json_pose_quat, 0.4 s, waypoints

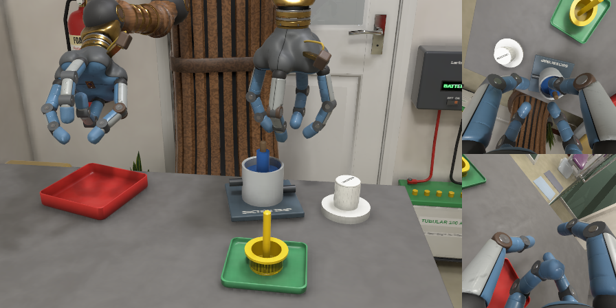R 714 -315 182, 81 -9 -58, -11 -99 0, 30, tips 0 -24 179, 59 0 179, 0 25 179, 26 0 114. L 684 57 169, 1 0 -100, 85 -52 1, 54, tips 0 37 179, 37 0 179, 0 -37 179, -37 0 179. Camera 1486 -118 470, -91 8 -40, 9 100 -1
{"right": {"position": [0.714, -0.315, 0.182], "rotation": [0.025, 0.888, -0.051, 0.455], "gripper": 0.030, "thumb": [0.000, -0.024, 0.179], "index": [0.059, 0.000, 0.179], "middle": [0.000, 0.025, 0.179], "ring": [0.026, 0.000, 0.114]}, "left": {"position": [0.684, 0.057, 0.169], "rotation": [0.002, 0.872, 0.489, 0.003], "gripper": 0.054, "thumb": [0.000, 0.037, 0.179], "index": [0.037, 0.000, 0.179], "middle": [0.000, -0.037, 0.179], "ring": [-0.037, 0.000, 0.179]}}

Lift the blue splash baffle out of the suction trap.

{"right": {"thumb": [0.000, -0.025, 0.178]}, "left": {"position": [0.669, 0.012, 0.175], "rotation": [0.000, 0.886, 0.464, 0.001], "index": [0.037, 0.000, 0.178]}}
